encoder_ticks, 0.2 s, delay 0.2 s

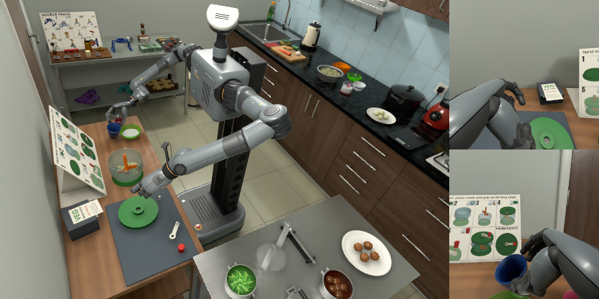R joints -25 69 -7 107 -151 1 -103, 476 -329 898, 46 52 -72, 88 -39 27, 47, tips 17 14 124, 27 80 125, 6 75 124, -13 40 65. L joints 99 106 -123 116 -109 18 -106, 516 302 1026, 18 -45 -88, -93 -36 0, 21, tips 17 -20 107, 26 -72 109, 6 -44 75, -13 -40 66. Torso joints 733. Base. Camera 697 1022 1892, -45 -60 -66, -86 50 12
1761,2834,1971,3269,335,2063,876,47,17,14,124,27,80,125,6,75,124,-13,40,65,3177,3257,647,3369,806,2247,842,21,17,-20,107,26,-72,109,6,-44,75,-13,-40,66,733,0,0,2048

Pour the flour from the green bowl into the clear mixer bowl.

1689,2892,1968,3250,414,1903,658,28,17,22,123,26,73,125,6,69,124,-13,40,67,3178,3257,647,3369,807,2248,840,21,17,-21,108,26,-72,108,6,-44,75,-13,-41,66,732,0,0,2048
